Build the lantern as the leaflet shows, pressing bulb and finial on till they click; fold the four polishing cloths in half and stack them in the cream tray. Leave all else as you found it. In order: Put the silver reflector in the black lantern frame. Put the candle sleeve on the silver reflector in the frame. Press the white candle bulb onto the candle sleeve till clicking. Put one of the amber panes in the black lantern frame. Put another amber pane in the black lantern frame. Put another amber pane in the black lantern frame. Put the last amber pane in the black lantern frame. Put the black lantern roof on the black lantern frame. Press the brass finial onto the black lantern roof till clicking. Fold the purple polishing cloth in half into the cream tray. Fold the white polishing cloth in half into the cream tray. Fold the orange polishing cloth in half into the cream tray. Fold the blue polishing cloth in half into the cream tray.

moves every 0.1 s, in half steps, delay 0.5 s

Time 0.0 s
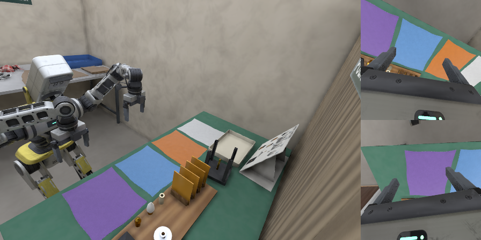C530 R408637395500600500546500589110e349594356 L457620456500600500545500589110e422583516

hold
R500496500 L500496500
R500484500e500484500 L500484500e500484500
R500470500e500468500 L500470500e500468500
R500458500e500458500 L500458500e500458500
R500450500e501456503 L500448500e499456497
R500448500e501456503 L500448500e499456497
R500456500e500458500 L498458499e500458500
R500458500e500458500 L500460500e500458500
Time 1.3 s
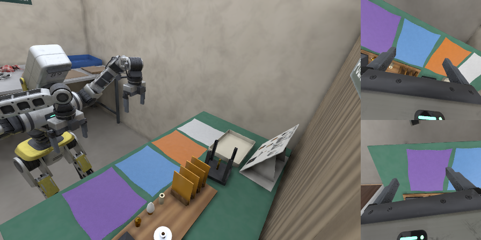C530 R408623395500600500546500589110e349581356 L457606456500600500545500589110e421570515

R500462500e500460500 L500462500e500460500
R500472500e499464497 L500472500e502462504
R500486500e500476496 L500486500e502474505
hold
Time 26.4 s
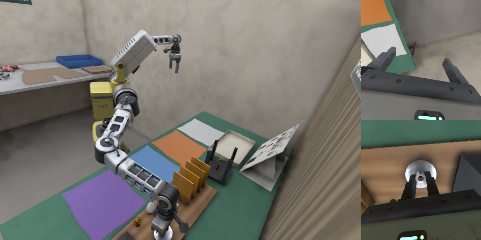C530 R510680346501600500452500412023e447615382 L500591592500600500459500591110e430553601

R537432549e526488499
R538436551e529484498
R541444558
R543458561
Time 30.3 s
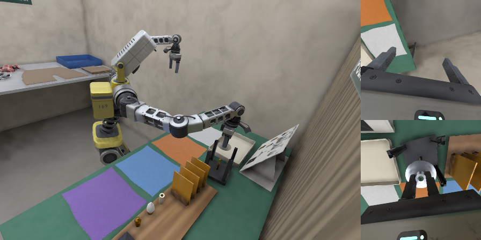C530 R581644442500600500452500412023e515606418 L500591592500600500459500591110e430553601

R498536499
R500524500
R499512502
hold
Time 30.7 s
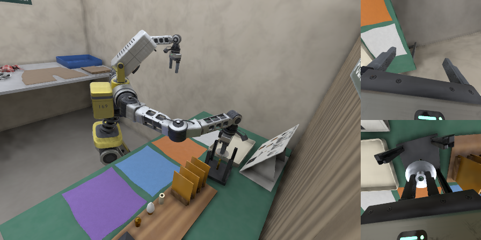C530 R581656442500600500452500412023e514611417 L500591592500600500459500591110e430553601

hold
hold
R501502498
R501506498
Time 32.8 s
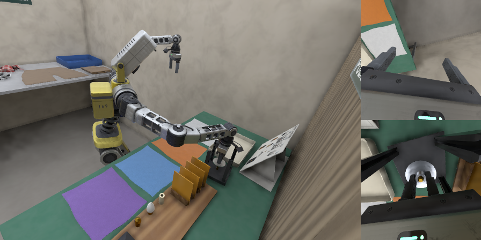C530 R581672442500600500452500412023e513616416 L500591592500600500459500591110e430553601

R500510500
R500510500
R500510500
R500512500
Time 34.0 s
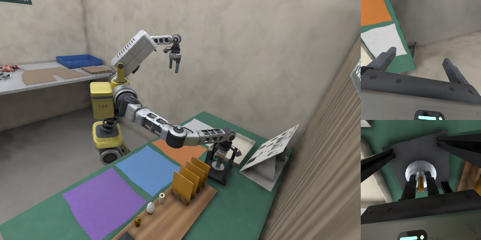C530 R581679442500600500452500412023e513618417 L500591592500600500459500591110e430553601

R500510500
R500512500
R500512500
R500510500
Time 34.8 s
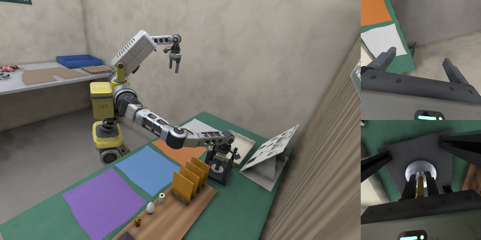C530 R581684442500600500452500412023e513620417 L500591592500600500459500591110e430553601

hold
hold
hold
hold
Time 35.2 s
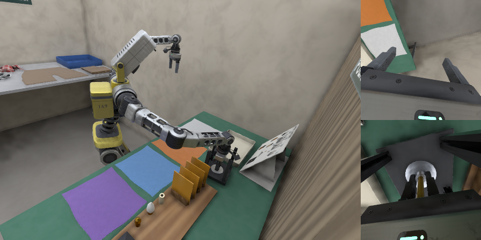C530 R581685442501600500452500412023e513620418 L499590592500600500459500591110e430553601

hold
R500500500500500500527
hold
hold
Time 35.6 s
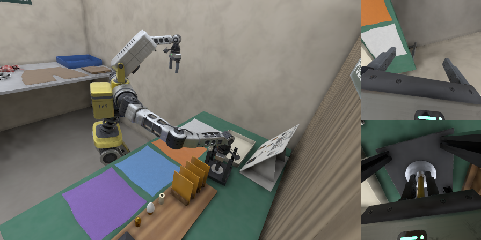C530 R581685442500600500452500412023e513620418 L500591592500600500459500591110e430553601

hold
hold
hold
R500492500
R500480500
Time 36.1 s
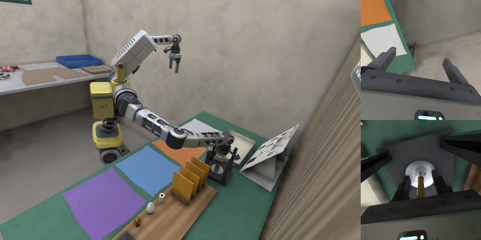C530 R581685442500600500452500412050e513620418 L500591592500600500459500591110e430553601

R500466500
R500458500
R500450500
R500444500
R500438500
R500436500
R500442500
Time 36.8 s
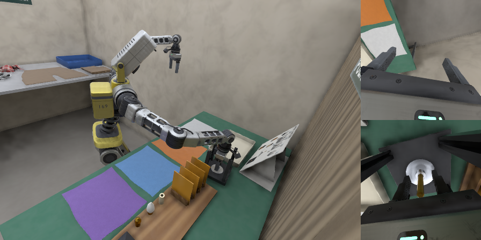C530 R581679442500600500452500412050e513618417 L500591592500600500459500591110e430553601

R500446500
R502432501
R500416500
R495418497500504500500
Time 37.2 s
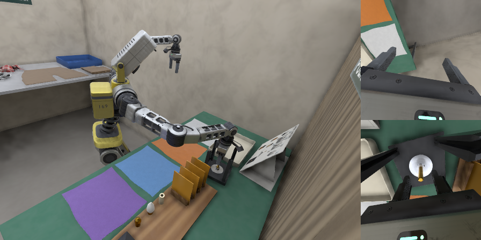C530 R581667442500600500452500412050e513614416 L500591592500600500459500591110e430553601

R489432491500508500500
R478458483499518502500
R466484471499528502500
R461496467500534500500
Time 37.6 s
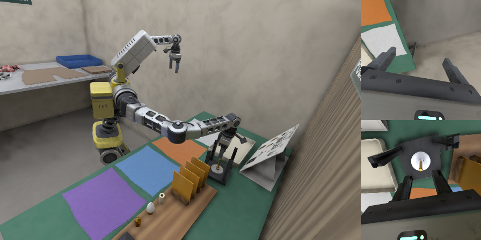C530 R581652442500600500452500412050e514609417 L500591592500600500459500591110e430553601

R459500467500534500500
R458500469502534501500
R457500466502534501500
R458500465500534500500
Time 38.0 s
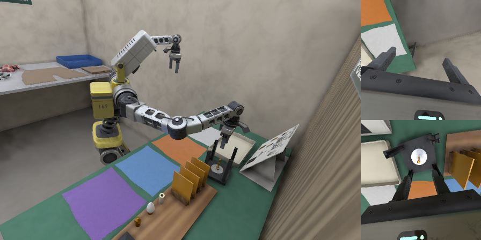C530 R577640439500600500443500418050e511606413 L500591592500600500459500591110e430553601

R460500466500534500500
R459500467499532502500
R459500467499532502500
R456502464500534500500
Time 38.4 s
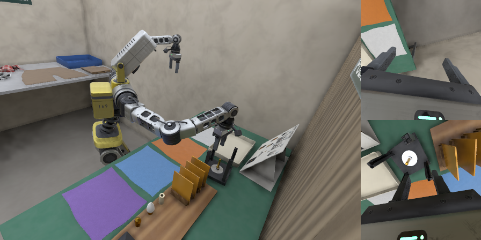C530 R568640432500600500424500435050e503607404 L500591592500600500459500591110e430553601

R453502462502534501500
R448502459502534501500
R444504457500534500500
R442504453499534502500
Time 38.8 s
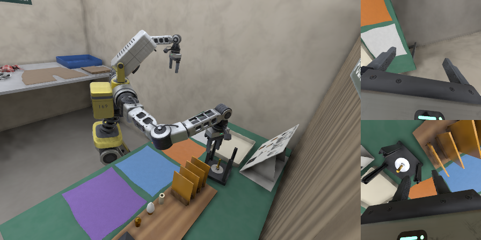C530 R559640424500600500410500456050e495607396 L500591592500600500459500591110e430553601

R442504453499532502500
R442504453500532500500e433502476
R442504453500534500500e433506480
R442506453502534501500e430496486
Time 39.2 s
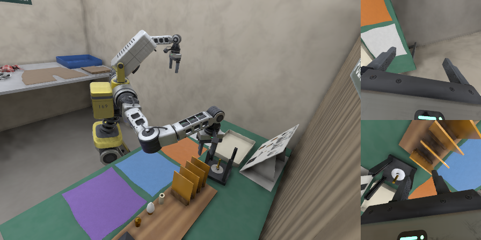C530 R548640416500600500402500481050e482606388 L500591592500600500459500591110e430553601

R442506453501532503500e428482489
R442504453499532502500e423472493
R441502455500534500500e423474498
R442504453500534500500e430484502
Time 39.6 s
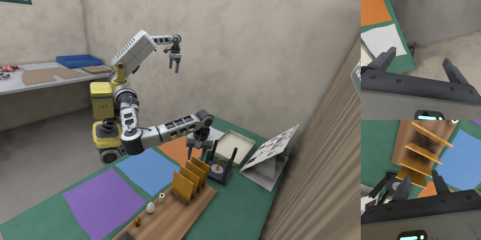C530 R535641405500600500400500507050e467606383 L500591592500600500459500591110e430553601

R442504453500534500500e435494505
R443508454500534500500e439498507
R448514459500532500500e442500509
R463538472500520500500e457504508
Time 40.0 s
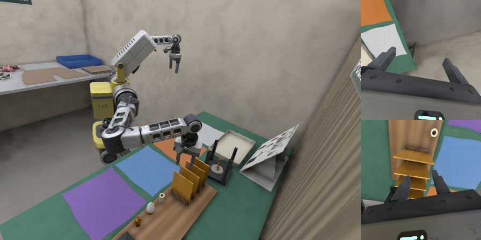C530 R522642395500600500405500532050e450601382 L500591592500600500459500591110e430553601

R478562485499510502500e475512504
R490574497
R497576501
R499560502
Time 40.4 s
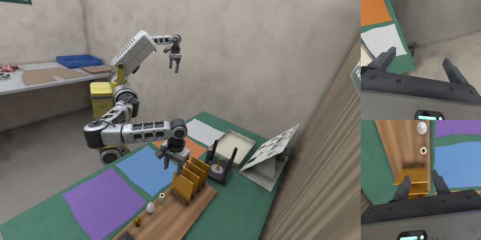C530 R509644385500600500417500555050e436601383 L500590592500600500459500591110e430553601

R499538502
R499518502
hold
R500500500
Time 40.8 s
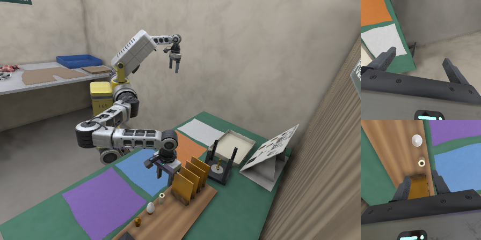C530 R505657382500600500421500561050e433603384 L500591592500600500459500591110e430553601

hold
R500502500
R500510500
R500522500
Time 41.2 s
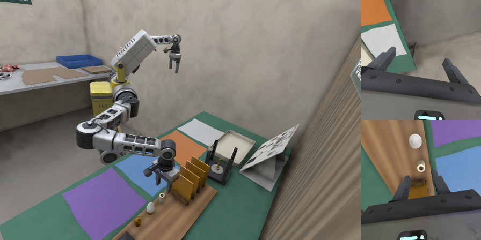C530 R504665383500600500421500561050e433603384 L500591592500600500459500591110e430553601

R500534500e505512498
R500544500e505514498
R500550500e508512498
R500550500
R502546501
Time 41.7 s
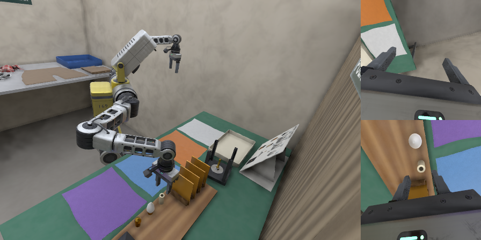C530 R504667383500600500421500561050e433603384 L500591592500600500459500591110e430553601

R500540500
R500530500
R500520500
R500510500
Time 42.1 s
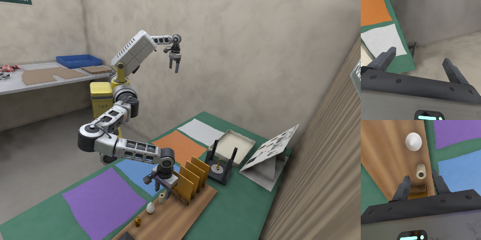C530 R504677383500600500421500561050e435606383 L500590592500600500459500591110e430553601

hold
hold
R500500500500500500494
hold
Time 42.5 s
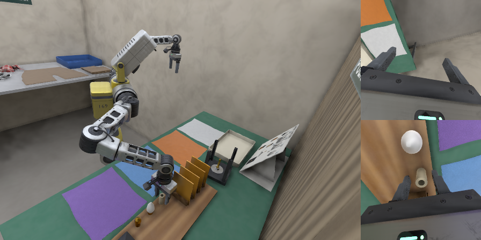C530 R504685383500600500421500561050e436607383 L500591592500600500459500591110e430553601

R500500500500500500494
hold
R500500500500500500494
hold
R500500500500500500494
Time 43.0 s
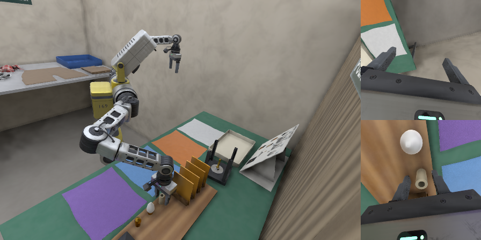C530 R505685383500600500421500561044e436607383 L500591592500600500459500591110e430553601

hold
R500500500500500500494
hold
R500500500500500500494
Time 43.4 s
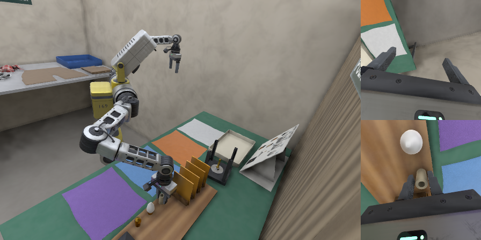C530 R505685383500600500421500561032e436607383 L500591592500600500459500591110e430553601

hold
hold
hold
R499480502
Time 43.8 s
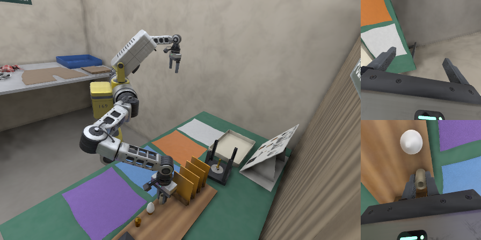C530 R505685383500600500421500561023e436607383 L500591592500600500459500591110e430553601

R500458500e485498503
R500434500e484496505 Le500502500
R500418500e486490504
R500410500e489486503
R503410502
R509414508
R519416515
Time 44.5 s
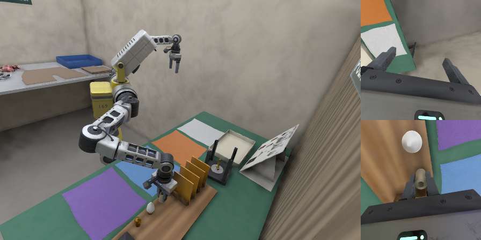C530 R505679383500600500421500561023e434606383 L500591592500600500458500591110e430553601

R527420525e533494494
R535426531e542484494
R544438536e550470496
R551454543500498500500e560464500
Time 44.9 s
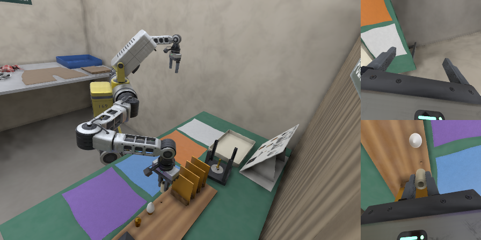C530 R505659383500600500421500561023e433602384 L500591592500600500459500591110e430553601

R562474549500496500500e564476500
R569492553501496498500
R572500555501496498500
R572500555500494500500
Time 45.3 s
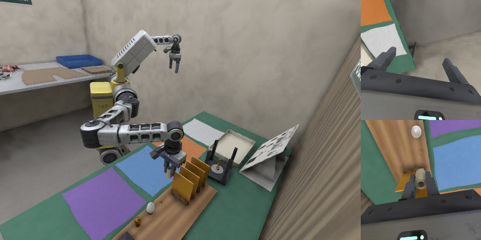C530 R511642389500600500421500561023e442598383 L500591592500600500459500591110e430553601

R572500555500494500500
R572502555500496500500
R572502555500496500500
R572500555501496498500
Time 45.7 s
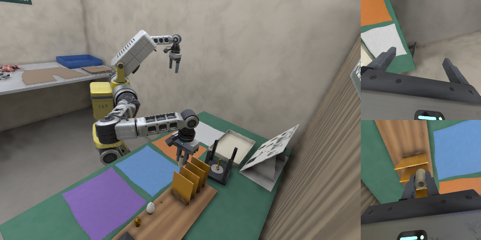C530 R525637400500600500419500559023e459596383 L500591592500600500459500591110e430553601

R572500555501494498500
R572500555498494499500e587534554
R571500557498496499500e581524560
R571500557498496499500e574516565
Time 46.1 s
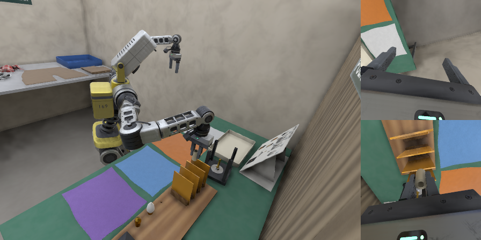C530 R541637412499600500417499556023e480603388 L500591592500600500459500591110e430553601

R572500555500494500500e565506567
R572502555501494498500e559488566
R567508552499496497500e550484563
R559516545499496497500
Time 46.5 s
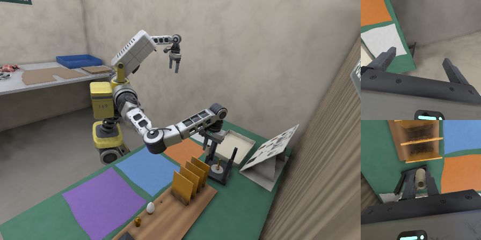C530 R557637424499600500415499553023e499611399 L500590592500600500459500591110e430553601

R542540531
R523564516
R509576505
R502574501
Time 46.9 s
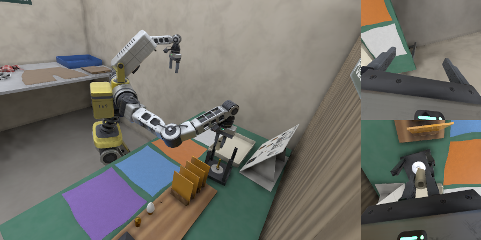C530 R573637436499600500413499550023e512610414 L500591592500600500459500591110e430553601

R500556500
R500538500
R498518499
hold
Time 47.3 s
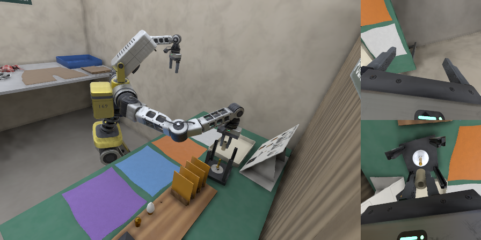C530 R581648442500600500412500548023e515614419 L500591592500600500459500591110e430553601

R500500500
hold
hold
hold
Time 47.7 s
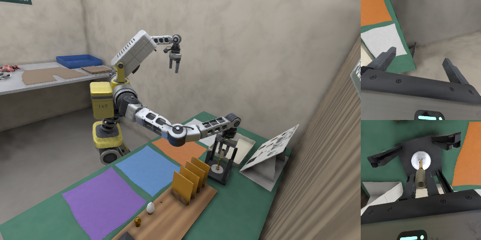C530 R581659442500600500413500548023e514617418 L500591592500600500459500591110e430553601

R500502500
R498506499
R499510497
R501510498
R500512500
R499512502
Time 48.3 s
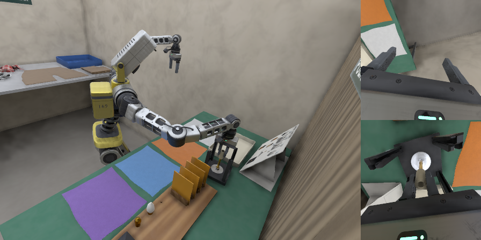C530 R581659442500600500413500548023e514617418 L500591592500600500459500591110e430553601

R500510500
R500510500
R500512500
R500512500
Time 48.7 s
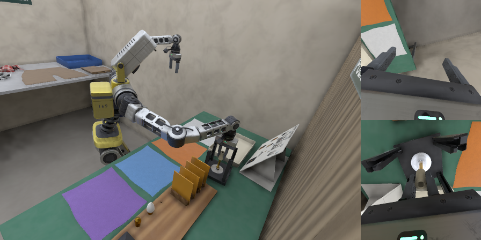C530 R581662442500600500413500548023e513618417 L500591592500600500459500591110e430553601

R500510500
R500510500
R500510500
R500512500
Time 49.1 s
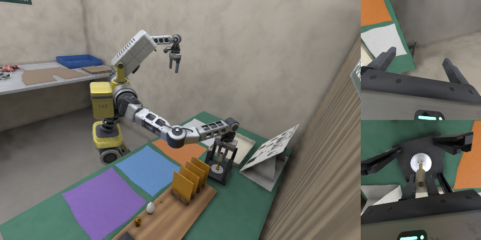C530 R581664442500600500412500548023e513619417 L500591592500600500459500591110e430553601

R500512500
R500512500
R500510500
R500510500
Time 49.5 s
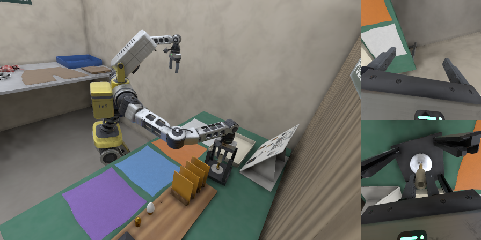C530 R581666442500600500413500548023e513620417 L500591592500600500459500591110e430553601

R500510500
R500512500
R500512500
R500510500
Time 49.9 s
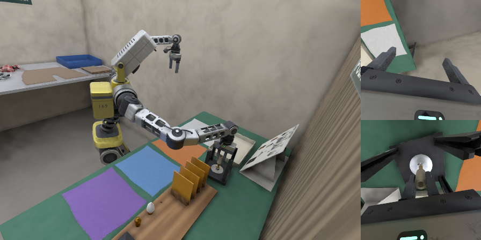C530 R581669442500600500413500548023e513621417 L500591592500600500459500591110e430553601

R500510500
R500512500
R500512500
R500510500
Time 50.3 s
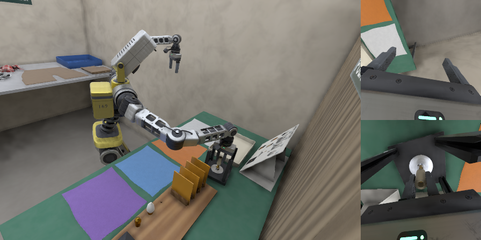C530 R581671442500600500413500548023e513621417 L500591592500600500459500591110e430553601

R500510500
R498512499
R498512499
R500510500
